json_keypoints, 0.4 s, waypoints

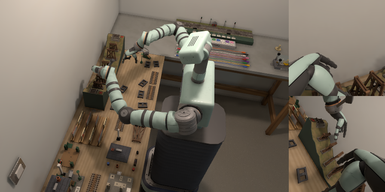R 430 -267 230, 0 0 -100, 97 26 0, 49, tips 13 -3 104, 12 82 105, 5 36 62. L 602 -174 211, 0 -70 -71, -100 -1 0, 50, tips 13 4 104, 13 -82 106, 5 -36 62. Base. Camera 189 972 1394, 6 -64 -76, -98 -18 7
{"right": {"points": [429.9, -266.9, 349.7, 396.3, -275.9, 229.8, 463.2, -257.9, 229.7], "thumb": [12.7, -2.9, 104.5], "index": [12.3, 81.9, 105.4], "middle": [5.5, 36.1, 62.0]}, "left": {"points": [601.4, -90.0, 296.5, 566.9, -174.4, 210.9, 636.8, -173.8, 210.8], "thumb": [12.6, 3.6, 104.5], "index": [13.1, -81.5, 105.5], "middle": [5.5, -36.4, 62.1]}, "base": [0.0, 0.0, 0.000]}

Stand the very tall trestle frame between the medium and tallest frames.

{"right": {"points": [429.0, -262.1, 351.1, 395.5, -271.6, 231.2, 462.4, -253.6, 231.0], "thumb": [12.4, -3.5, 104.5], "index": [12.5, 82.1, 105.2], "middle": [5.5, 36.2, 62.1]}, "left": {"points": [600.9, -85.2, 297.0, 566.1, -169.9, 211.8, 636.5, -169.5, 211.8], "thumb": [12.7, 4.2, 104.4], "index": [13.0, -81.6, 105.5], "middle": [5.5, -36.4, 62.3]}, "base": [-8.7, 60.6, 0.000]}
